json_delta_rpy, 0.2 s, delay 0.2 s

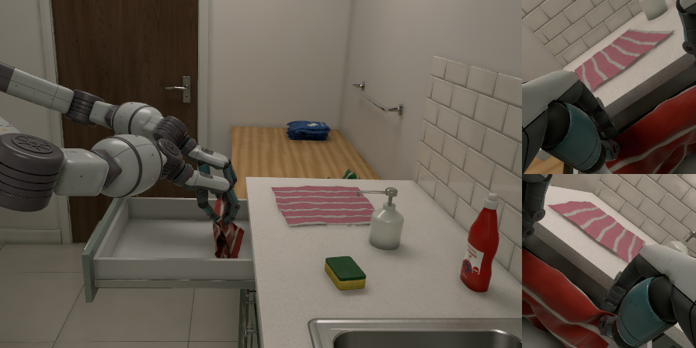R 758 -339 911, 22 -5 -97, 95 -20 23, 2, tips 22 49 151, 30 70 154, 6 71 153. L 824 -163 914, 22 -10 -97, -89 39 -24, 0, tips 22 -51 152, 30 -70 154, 6 -70 154. Base. Camera 303 -1547 1503, 41 85 -33, 91 -42 5

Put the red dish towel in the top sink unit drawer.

{"right": {"position": {"x": -11.7, "y": 4.4, "z": -11.4}, "rotation": {"roll": -0.1, "pitch": -0.4, "yaw": 0.0}, "grip": 0.00}, "left": {"position": {"x": -11.5, "y": 3.8, "z": -10.6}, "rotation": {"roll": -0.2, "pitch": -0.4, "yaw": 0.0}}}
